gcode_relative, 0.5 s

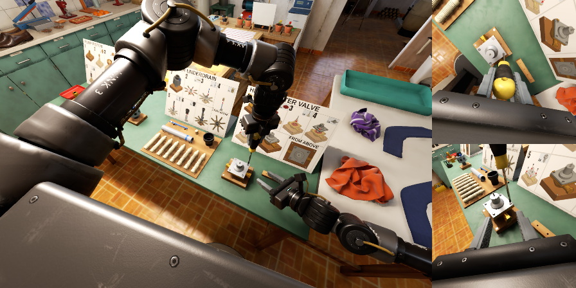R 449 -65 132, 55 72 -43, 79 -61 0, 46. L 530 11 236, 0 0 -100, 54 -84 0, 33. Base. Camera 122 24 706, 58 20 -79, 32 -95 0

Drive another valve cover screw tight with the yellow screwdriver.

T2 G91 G1 X-2.9 Y1.8 Z0.1 A-0.2 B0.2 C64.2 S0.2
